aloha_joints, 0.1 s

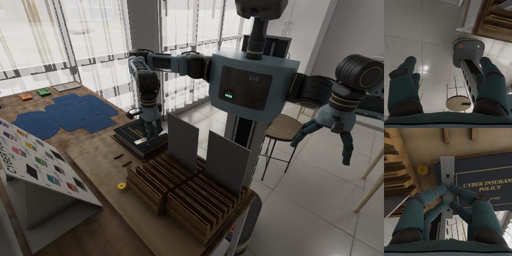R joints 88 75 -87 130 -90 91 -18, 370 -262 106, 1 0 -100, -29 -96 0, 5, tips 18 -11 130, 19 11 130, -19 11 129, -19 -11 130. L joints 127 91 -94 141 -63 111 -36, 273 299 234, 0 0 -100, 0 -100 0, 112, tips 19 66 131, 19 -66 131, -19 -66 131, -19 66 131. Torso joints 634. Base. Camera 854 209 576, -72 -42 -55, -53 85 5
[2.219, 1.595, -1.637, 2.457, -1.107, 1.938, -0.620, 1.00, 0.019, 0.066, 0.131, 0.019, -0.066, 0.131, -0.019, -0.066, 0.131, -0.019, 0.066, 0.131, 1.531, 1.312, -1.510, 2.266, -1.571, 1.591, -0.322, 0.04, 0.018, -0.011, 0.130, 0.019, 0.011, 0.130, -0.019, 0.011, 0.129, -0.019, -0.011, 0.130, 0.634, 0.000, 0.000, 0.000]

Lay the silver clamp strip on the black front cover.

[2.219, 1.594, -1.638, 2.457, -1.107, 1.938, -0.620, 1.00, 0.019, 0.066, 0.131, 0.019, -0.066, 0.131, -0.019, -0.066, 0.131, -0.019, 0.066, 0.131, 1.520, 1.326, -1.519, 2.320, -1.572, 1.584, -0.396, 0.00, 0.018, -0.002, 0.126, 0.019, -0.004, 0.123, -0.019, -0.003, 0.122, -0.019, 0.003, 0.123, 0.633, 0.000, 0.000, 0.000]
